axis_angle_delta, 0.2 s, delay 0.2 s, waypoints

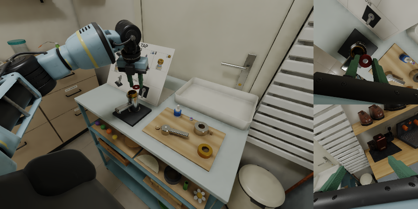R 379 -453 470, 93 -11 -35, -17 -98 -14, 110. L 562 443 163, 13 7 -99, 45 -89 0, 32. Base. Head 37 38. Camera 196 52 463, 63 48 -61, 61 -80 0

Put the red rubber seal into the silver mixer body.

right position: 0.0 0.0 0.0; rotation: -0.02 0.95 -0.30 0.2
left position: -0.4 2.9 -2.1; rotation: 0.57 0.38 -0.73 0.5; gripper: 2.2
base: 0.0 0.0 0.0
